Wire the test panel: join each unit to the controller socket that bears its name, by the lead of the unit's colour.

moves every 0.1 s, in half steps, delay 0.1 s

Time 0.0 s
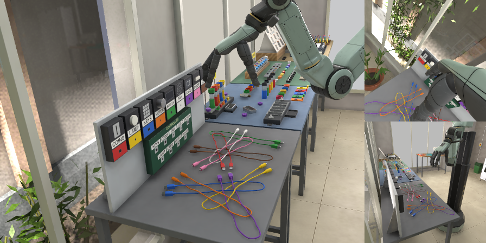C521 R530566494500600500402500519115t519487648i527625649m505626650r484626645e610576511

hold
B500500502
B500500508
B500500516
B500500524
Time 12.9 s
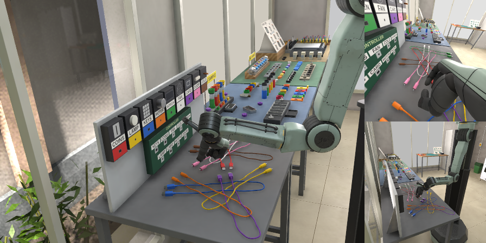C521 R509654549463590525564505577007t522538628i524576630m508552589r487549579e597612494

R504510603504492502500
R504512603504492502500
R504514603503492500500
R505514604501492502500
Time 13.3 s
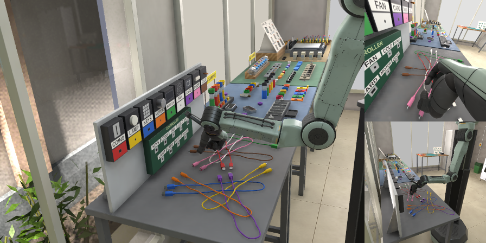C521 R509656569462589523559505580009t522536628i524577631m508552590r487549580e597612498

R505516604503492503500
R506518601504492502500
R506522596503492500500
R503524583503494500500
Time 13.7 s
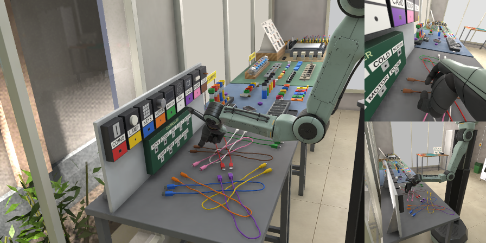C521 R510660592459589521554504584009t522536628i524577631m508552590r487549580e594610505

R504526564504496502500
R502522537
R500516516
R498508504500500500500
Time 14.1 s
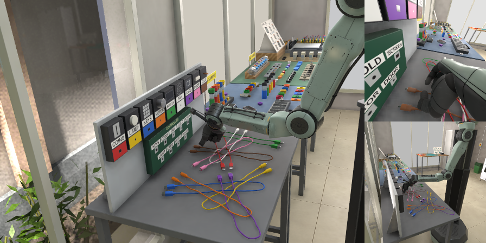C521 R511666604458588521551504586009t522536628i524577631m508552590r487549580e591608511

hold
hold
hold
R493500504497496503500
R481502508493490504500
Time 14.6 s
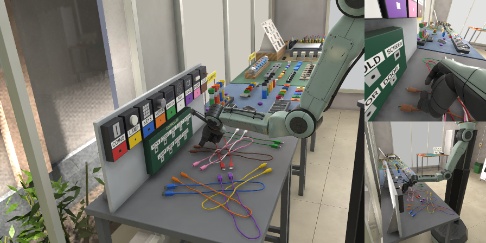C521 R511666604458588521551504586009t522536628i524577631m508552590r487549580e590608512

R470504514489484506500
R467508517486482509500
R477518513489488506500
R488524507494494502500
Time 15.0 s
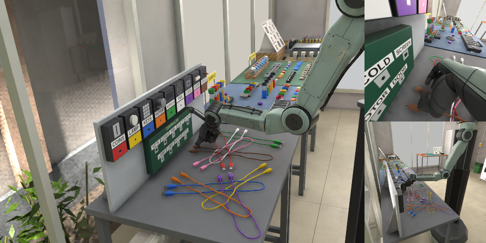C521 R504668607452587508541514590009t522536628i524577631m508552590r487549580e587606518

R497524505
R501520507503502500500
R503512510509508498500
R506508513512514495500
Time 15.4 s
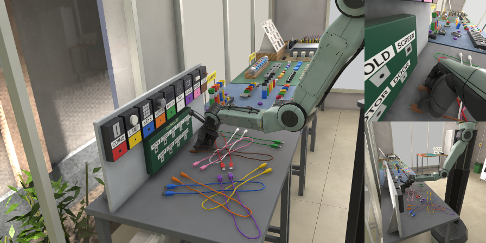C521 R503673608452587507540515591009t522536628i524577631m508552590r487549580e586605519

R507506515512516493500
R507506512511514494500i499501500
R502504506507510496500
R500506500
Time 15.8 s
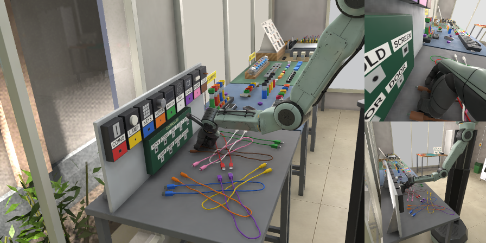C521 R505674612457588520550505586009t522536628i524576630m508552590r487549580e582603520

Ri499502501
R502504499499500498500
hold
Ri499502502
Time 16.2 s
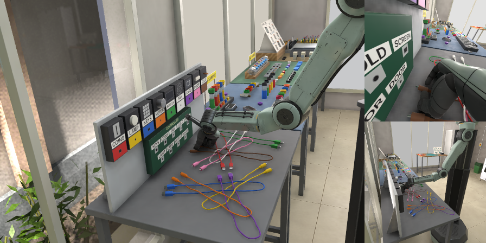C521 R505674612458588522551503586009t522536628i524576630m508552590r487549580e582603520

Rt500502500i500500501
R501504494t500505500i500496501
R501504492
R501504492i501495500
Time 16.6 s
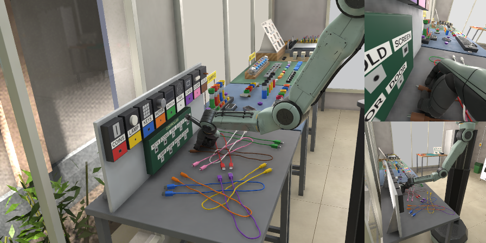C521 R505674611458588522551503586005t523539628i524574630m508552590r487549580e582603519

Ri501495500
hold
Rt500501499i500498499
Rt501509495i501491495m500500497r500500497
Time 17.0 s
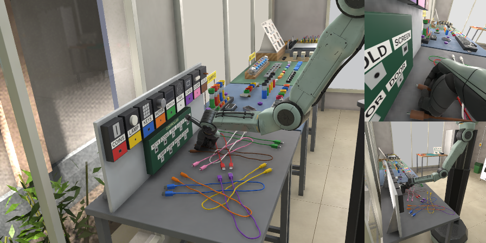C521 R505674611458588522551503586002t523540629i525570630m508552590r487549580e582603519

Rt502517491i503485491m500499496r500500496
Rt502519490i503483490m500500496
Rt502516492i502485492m500500496r500500497
Rt502516492m500500496r500500497
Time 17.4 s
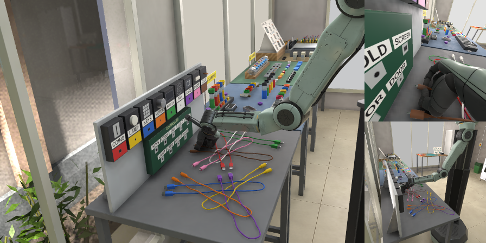C521 R505674611458588521551504586000t522542628i528568629m508552586r487549576e582603519

Rt503517491i502484491m500500496r500500497
Rt503519490i504482490m500500496r500501497
Rm500500496r500501497
Rm500500496r500501497
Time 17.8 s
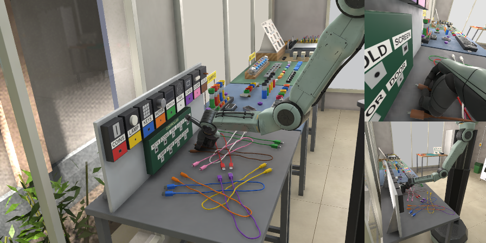C521 R505674611458588521551504586000t522542628i525568630m508552580r487549572e582603519

R500502500m500501497r500501497
R503496497
R506490498
R513482503500498500500t503518490i503484490m500501499r500501499
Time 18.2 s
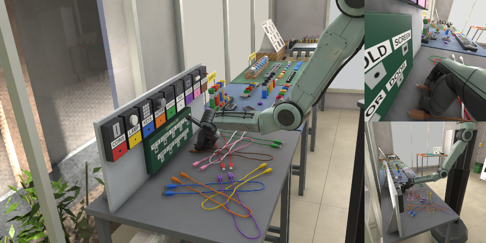C521 R505673610458588521551504586000t522542628i525568630m508553576r486551568e583604518

R524478507500494500500t503514493i503488493m500501498r500501498
R539480522500488500500t502510495i501491495m500501498r500501498
R550484542501482502500t502508496i499493496
R556490555501480502500m500500501
